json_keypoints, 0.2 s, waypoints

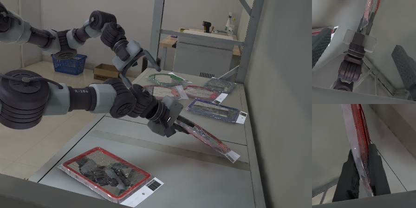R 738 267 108, 70 53 -47, -37 -29 -88, 15. L 552 359 212, 73 -47 -49, 61 12 79, 104. Camera 766 -591 517, -16 91 -37, 97 22 12
{"right": {"points": [653.4, 203.6, 164.4, 744.4, 272.5, 123.3, 731.4, 262.5, 92.6]}, "left": {"points": [464.3, 415.7, 271.6, 589.7, 366.6, 260.9, 514.4, 352.1, 163.4]}}

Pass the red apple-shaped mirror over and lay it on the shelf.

{"right": {"points": [653.3, 204.0, 153.7, 741.7, 270.8, 106.4, 734.1, 265.0, 88.5]}, "left": {"points": [463.9, 415.6, 271.4, 589.2, 366.4, 260.7, 513.9, 351.9, 163.3]}}
